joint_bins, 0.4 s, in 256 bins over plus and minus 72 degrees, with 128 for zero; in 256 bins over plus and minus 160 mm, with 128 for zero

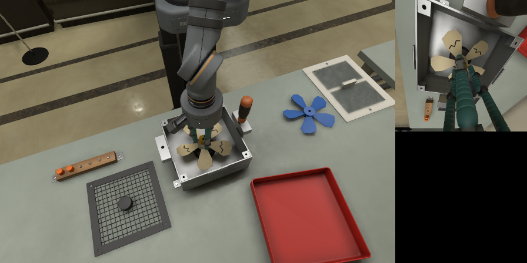R joints -72 97 52 93 -10 40 163, 483 -20 79, 1 0 -100, 31 95 1, 38. Torso joints 869. Base. Camera 807 -63 687, -50 4 -86, 15 99 -4

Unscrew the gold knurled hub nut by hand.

127 129 128 127 128 128 128 49 128 128 128 128
